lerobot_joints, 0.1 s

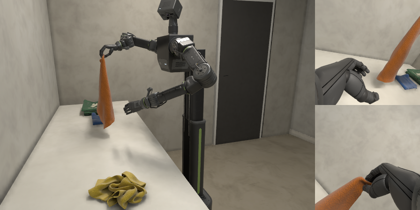R joints 110 44 -102 135 30 -81 92, 514 -87 1339, 56 1 -83, 82 14 55, 1, tips 12 37 103, 17 51 105, 2 50 106, -11 46 103, -23 46 92. L joints -12 66 -32 117 134 -3 -21, 385 175 1041, 7 -86 -50, -100 -7 -2, 52, tips 12 -7 105, 18 -72 106, 3 -72 105, -10 -73 102, -23 -75 92. Torso joints 934. Base. Camera 588 1440 1372, -27 -93 -24, -96 28 -2
{"right_j1.pos": 109.9, "right_j2.pos": 43.8, "right_j3.pos": -101.9, "right_j4.pos": 134.7, "right_j5.pos": 30.0, "right_j6.pos": -80.8, "right_j7.pos": 91.6, "right_grip.pos": 2, "right_thumb_x.pos": 11.8, "right_thumb_y.pos": 37.0, "right_thumb_z.pos": 102.6, "right_index_x.pos": 17.2, "right_index_y.pos": 51.5, "right_index_z.pos": 105.3, "right_middle_x.pos": 2.5, "right_middle_y.pos": 50.3, "right_middle_z.pos": 105.8, "right_ring_x.pos": -11.3, "right_ring_y.pos": 46.3, "right_ring_z.pos": 103.0, "right_little_x.pos": -23.5, "right_little_y.pos": 45.6, "right_little_z.pos": 91.7, "left_j1.pos": -11.9, "left_j2.pos": 65.7, "left_j3.pos": -31.9, "left_j4.pos": 117.3, "left_j5.pos": 134.0, "left_j6.pos": -2.9, "left_j7.pos": -20.6, "left_grip.pos": 65, "left_thumb_x.pos": 12.3, "left_thumb_y.pos": -7.0, "left_thumb_z.pos": 104.6, "left_index_x.pos": 17.9, "left_index_y.pos": -72.1, "left_index_z.pos": 105.6, "left_middle_x.pos": 3.3, "left_middle_y.pos": -71.9, "left_middle_z.pos": 105.1, "left_ring_x.pos": -10.4, "left_ring_y.pos": -72.6, "left_ring_z.pos": 101.8, "left_little_x.pos": -23.4, "left_little_y.pos": -74.6, "left_little_z.pos": 91.6, "t1.pos": 933.8, "forward.pos": 0.0, "left.pos": 0.0, "turn_left.pos": 0.0}

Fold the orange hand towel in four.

{"right_j1.pos": 129.8, "right_j2.pos": 32.2, "right_j3.pos": -123.2, "right_j4.pos": 133.8, "right_j5.pos": 33.6, "right_j6.pos": -80.7, "right_j7.pos": 112.2, "right_grip.pos": 0, "right_thumb_x.pos": 18.6, "right_thumb_y.pos": 69.4, "right_thumb_z.pos": 80.8, "right_index_x.pos": 16.7, "right_index_y.pos": 28.8, "right_index_z.pos": 94.6, "right_middle_x.pos": 3.8, "right_middle_y.pos": 37.8, "right_middle_z.pos": 99.9, "right_ring_x.pos": -10.8, "right_ring_y.pos": 43.8, "right_ring_z.pos": 102.0, "right_little_x.pos": -23.4, "right_little_y.pos": 45.5, "right_little_z.pos": 91.7, "left_j1.pos": -22.1, "left_j2.pos": 50.3, "left_j3.pos": -20.7, "left_j4.pos": 114.1, "left_j5.pos": 134.1, "left_j6.pos": -6.2, "left_j7.pos": -28.1, "left_grip.pos": 65, "left_thumb_x.pos": 12.4, "left_thumb_y.pos": -7.5, "left_thumb_z.pos": 104.6, "left_index_x.pos": 17.9, "left_index_y.pos": -71.5, "left_index_z.pos": 105.6, "left_middle_x.pos": 3.3, "left_middle_y.pos": -72.1, "left_middle_z.pos": 105.1, "left_ring_x.pos": -10.4, "left_ring_y.pos": -72.8, "left_ring_z.pos": 101.8, "left_little_x.pos": -23.3, "left_little_y.pos": -74.6, "left_little_z.pos": 91.6, "t1.pos": 934.2, "forward.pos": 0.1, "left.pos": 0.2, "turn_left.pos": 0.0}
